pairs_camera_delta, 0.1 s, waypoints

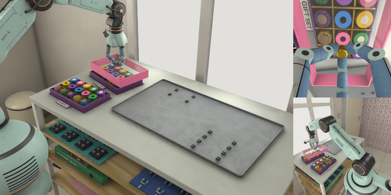R -132 -165 1490, 2 85 52, 98 -11 15, 12, tips 0 -14 146, 12 7 146, -12 7 146. Base. Camera 737, -2 -86 -52

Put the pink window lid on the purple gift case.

position x=-11 y=-8 z=+14 rotation rx=+0.6 ry=+0.5 rz=+0.5 grip=+7 thumb thumb_x=+0 thumb_y=+25 thumb_z=-15 index index_x=-29 index_y=-17 index_z=-25 middle middle_x=+30 middle_y=-17 middle_z=-24 | base forward=-1 left=+0 turn_left=+0.0
